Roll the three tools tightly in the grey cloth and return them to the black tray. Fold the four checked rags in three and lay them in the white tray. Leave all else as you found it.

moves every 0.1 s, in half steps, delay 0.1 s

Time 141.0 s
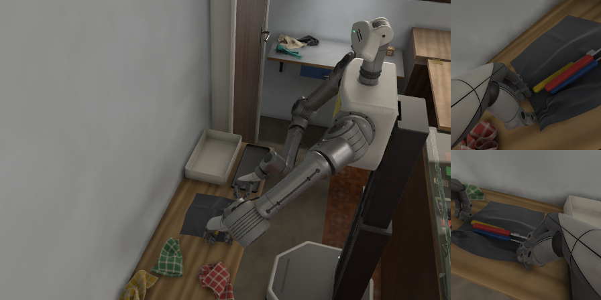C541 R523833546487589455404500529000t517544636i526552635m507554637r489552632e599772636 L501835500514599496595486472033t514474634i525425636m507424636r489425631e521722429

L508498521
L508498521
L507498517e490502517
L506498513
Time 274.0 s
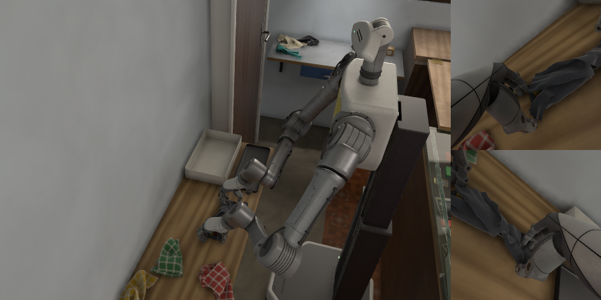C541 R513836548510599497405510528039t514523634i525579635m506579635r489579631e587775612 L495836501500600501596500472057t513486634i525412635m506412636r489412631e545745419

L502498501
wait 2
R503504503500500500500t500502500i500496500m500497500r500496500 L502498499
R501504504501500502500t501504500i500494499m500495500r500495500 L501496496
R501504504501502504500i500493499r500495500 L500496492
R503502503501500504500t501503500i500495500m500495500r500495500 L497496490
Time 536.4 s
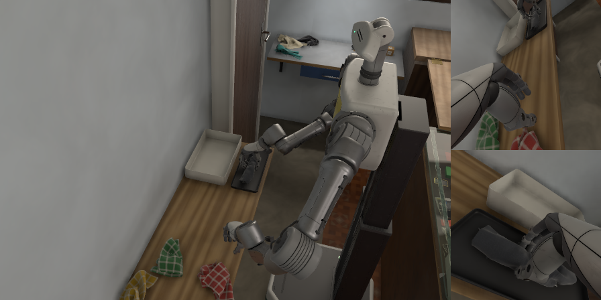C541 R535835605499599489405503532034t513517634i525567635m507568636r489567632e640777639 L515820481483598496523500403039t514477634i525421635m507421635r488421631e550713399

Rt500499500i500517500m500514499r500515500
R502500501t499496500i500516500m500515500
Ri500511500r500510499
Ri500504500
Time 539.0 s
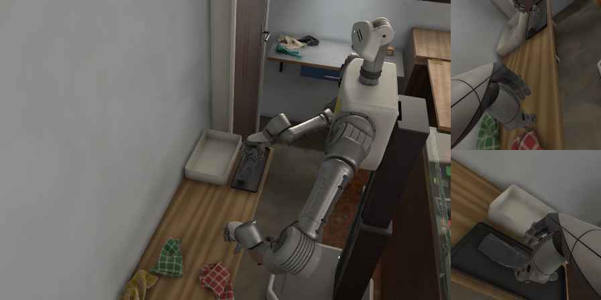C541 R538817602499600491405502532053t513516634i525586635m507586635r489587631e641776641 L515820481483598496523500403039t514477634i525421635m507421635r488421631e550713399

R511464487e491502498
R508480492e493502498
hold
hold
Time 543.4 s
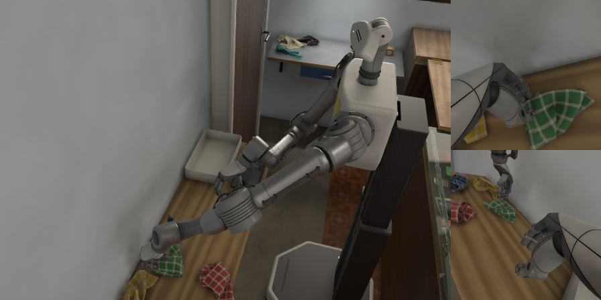C541 R509805533495598481403491477040t514523634i525578635m507579636r489579631e594779612 L445826468530593519595470499024t515468634i525428635m506429635r488428631e516710431

L502516501
L502514501
L502512501
L504508501
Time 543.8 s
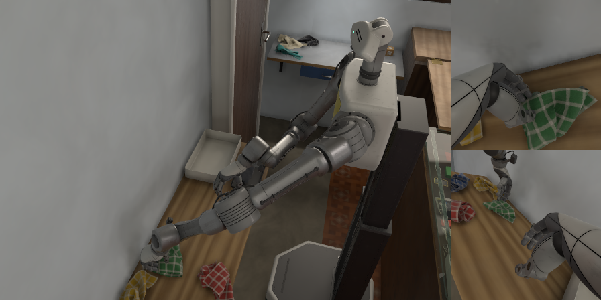C541 R509805533495598481403491477040t514523634i525578635m507579636r489579631e594779612 L445830469531593519595469499025t515470634i525429636m506428635r488428631e515714434

hold
hold
L503496503
hold
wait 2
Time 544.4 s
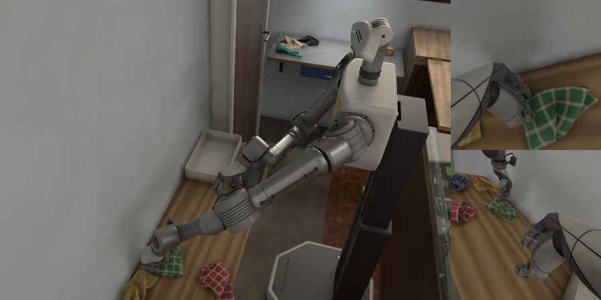C541 R509805533495598481403491476040t514523634i525578635m507579636r489579631e594779612 L445830469531593519595469499025t515470634i525429636m506428635r488428631e515714435

L504496501
hold
hold
L505496503
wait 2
L506498500t501496500i500504500m500504500r500503500
L509500502t501495500i500506500m500505500r500504500
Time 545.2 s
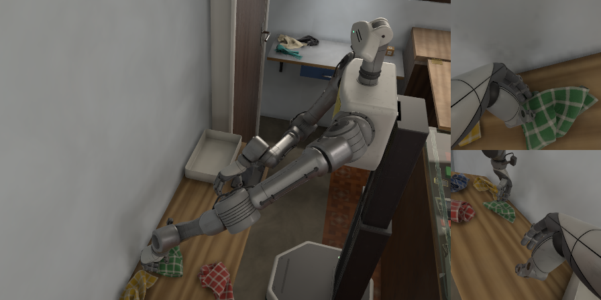C541 R509805533495598481403491476040t514523634i525578635m507579636r489579631e594779612 L445830469531593519595469499025t515470634i525429636m506428635r488428631e515714434

L511500501t501495500i500506500m500505500r500505500
L513498501t501496500i500506500m500505500r500505500
L513496501t501496500i500506500m500505500r500505500
L513494501t501496500i500506500m500506500r500505500
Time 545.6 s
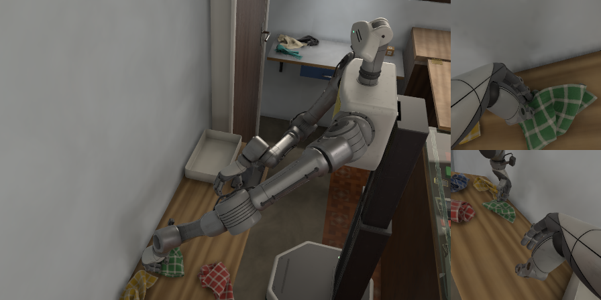C541 R509805533495598481403491476040t514523634i525578635m507579636r489579631e594779612 L447831468531593519595469499013t516464634i525435636m506434636r488433631e515714433

L511494501t501496500i500507500m500506500r500505500e497496503
L511496503t501496500i500507499m500506499r500505500
Lt501496500i500507498m500506499r500505500
L504496501t501495500i500506499m500505500r500505500
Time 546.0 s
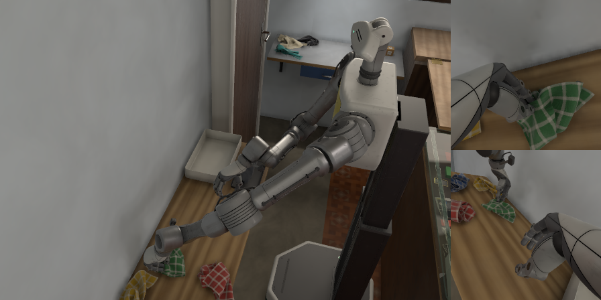C541 R509805533495598481403491476040t514523634i525578635m507579636r489579631e594778612 L448830468531593519595469499001t517460634i525443636m507442636r488440631e516713432

Lt501494500m500505500r500505500
Lt501495499i499503499m500503499r500505500
Lt502487496i497507498m500504498r500504500
Lt503478492i496511496m499506497
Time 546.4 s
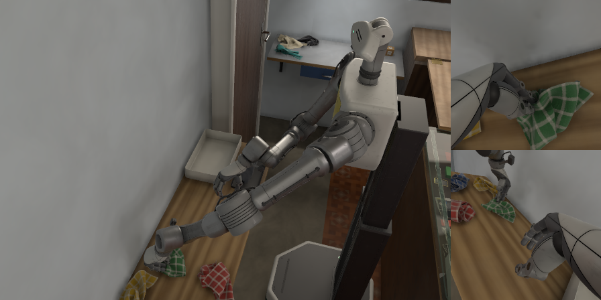C541 R509805533495598481403491476040t514523634i525578635m507579636r489579631e594778612 L448830468531593519595469499000t517460636i526445636m507445636r488446631e516713432

Lt503472489i496515494m499508496
Lt503473489
Lt503473489
Lt503473489
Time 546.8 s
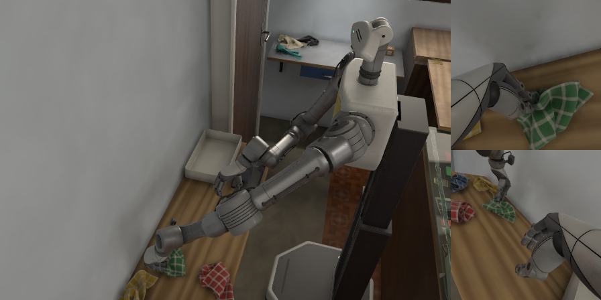C541 R509805533495598481403491476040t514523634i525578635m507579636r489579631e594778612 L448830468531593519595469499000t517459635i526446636m506446636r488448631e516713432

L505496503t503473489
L507492502499500502500t503473489
L509486502497502505500t503473489
L513482503498502507500t503473489
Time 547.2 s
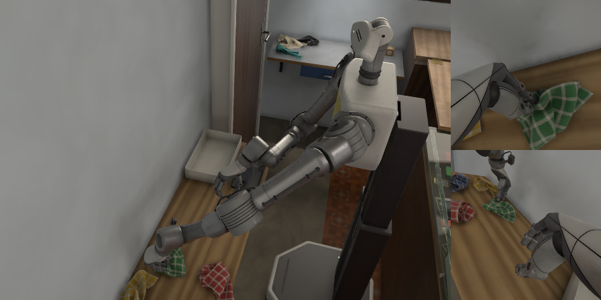C541 R509805533495598481403491476040t514523634i525578635m507579636r489579631e594778612 L448830468530594518595470499000t517459635i526446636m506446636r488448631e516713431

L516478506498504509500t503473489
L516474506498506509500t503473489
L519470509496506509500t503473489
L522462513495508512500t503473489
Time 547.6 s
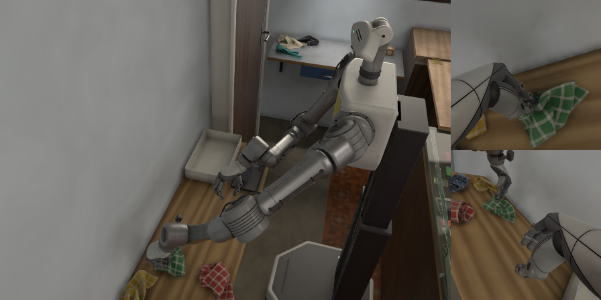C541 R509805533495598481403491476040t514523634i525578635m507579636r489579631e595778612 L450825469525596515597475496000t517458635i526446636m506446636r488448631e520712425

L527454516495510514500t503473489
L528446521494512516500t503473489
L529444523494512516500t503473489e521482472
L526452520495510514500t503473489e515482479
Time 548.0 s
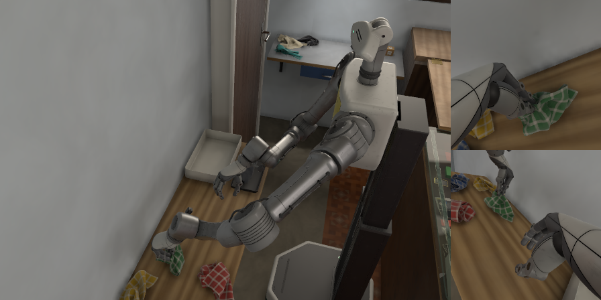C541 R509805533495598481403491476040t514523634i525578635m507579636r489579631e594778612 L455816472515598509599486491000t517458635i526446636m506446636r488448631e526710417

L521466515496508509500t503473489e509488487
L511482510499504504500t503473489e505498495
Lt503473489e500500500
Lt503473489
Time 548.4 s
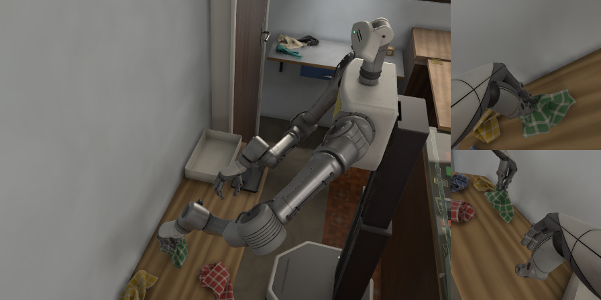C541 R509805533495598481403491476040t514523634i525578635m507579636r489579631e594779612 L458809475508600505599493485000t517458635i526446636m506446636r488448631e529707413

Lt503473489
Lt503473489
Lt503473489
Lt503473489
